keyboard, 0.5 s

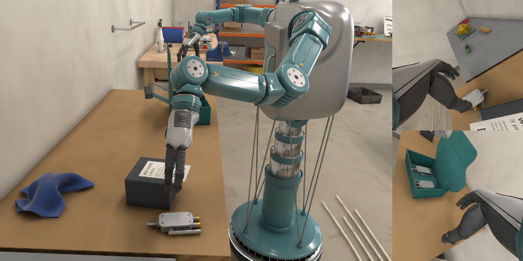R -23 302 1544, 0 100 0, -72 0 -69, 83, tips 15 -2 124, 22 96 125, 4 96 125. L -44 350 571, -12 99 -5, -7 4 100, 75, tips 15 -2 124, 22 -92 126, 4 -92 125. Base. Camera 1331, 1 40 92, 100 -2 0

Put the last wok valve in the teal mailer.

L> f29 s3 q1
